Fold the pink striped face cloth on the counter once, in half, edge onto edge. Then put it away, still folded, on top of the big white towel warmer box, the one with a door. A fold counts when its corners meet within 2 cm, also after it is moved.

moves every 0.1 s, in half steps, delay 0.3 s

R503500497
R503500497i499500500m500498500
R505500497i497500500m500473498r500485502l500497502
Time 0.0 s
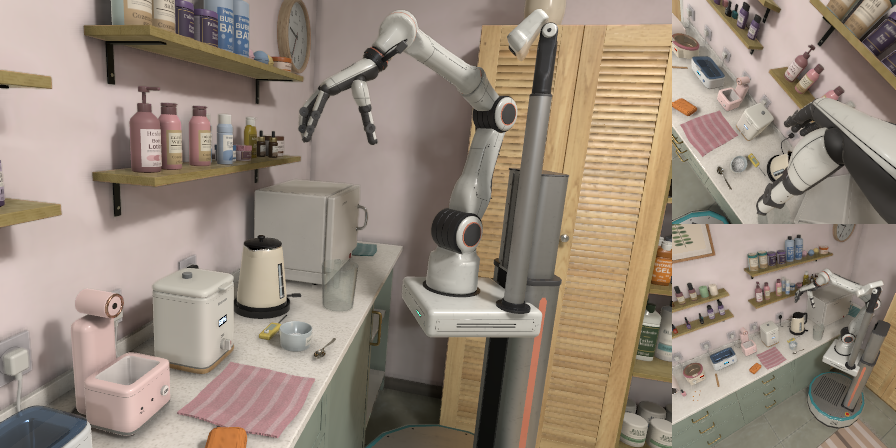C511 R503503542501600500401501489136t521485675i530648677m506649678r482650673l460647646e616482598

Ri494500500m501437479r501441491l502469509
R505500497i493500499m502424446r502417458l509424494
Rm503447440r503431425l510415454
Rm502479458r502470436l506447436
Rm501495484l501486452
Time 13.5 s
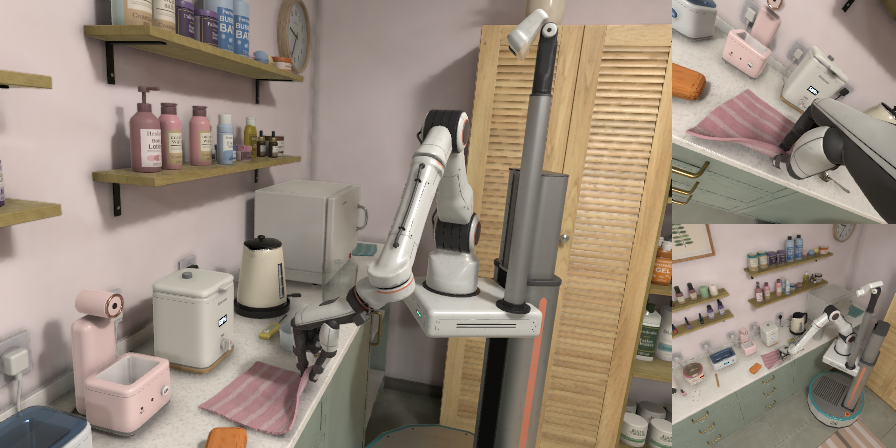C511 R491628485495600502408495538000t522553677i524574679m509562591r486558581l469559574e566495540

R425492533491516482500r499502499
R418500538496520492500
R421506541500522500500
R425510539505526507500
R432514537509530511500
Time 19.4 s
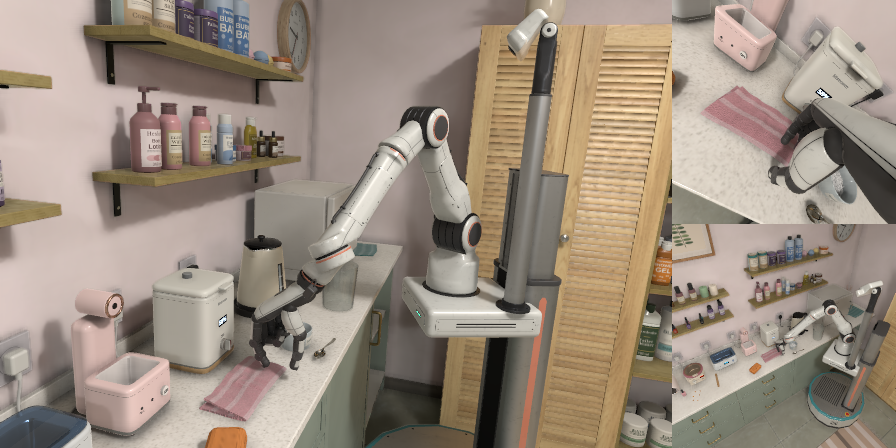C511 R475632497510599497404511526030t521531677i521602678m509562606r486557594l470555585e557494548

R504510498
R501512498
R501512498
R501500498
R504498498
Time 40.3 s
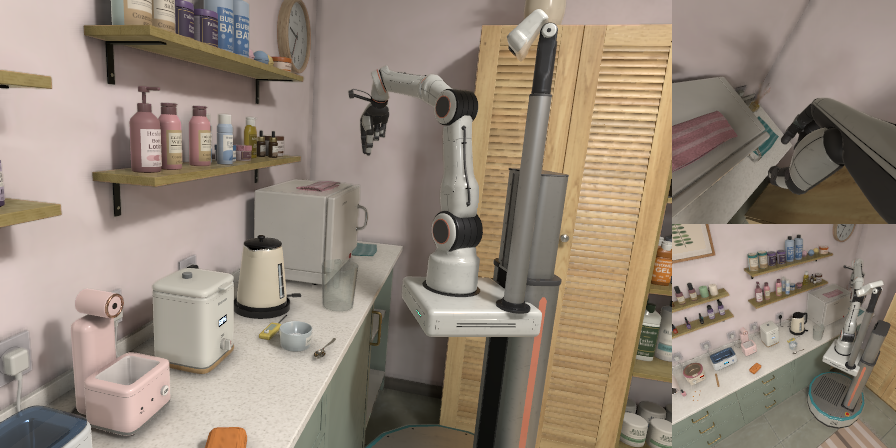C511 R530519719500600500488500599031t521531676i522603678m509562605r486557594l469555585e587479597

hold
hold
hold
hold
hold
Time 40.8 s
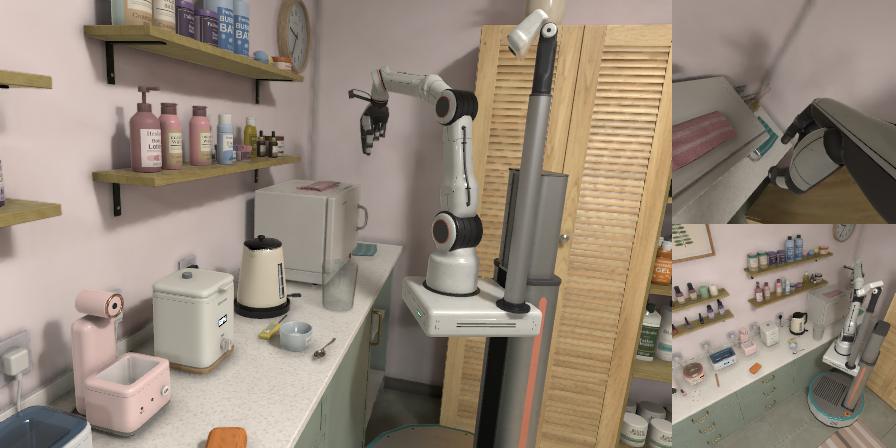C511 R530519719500600500488500599031t521531676i522603678m509562605r486557594l469555585e587479597

done
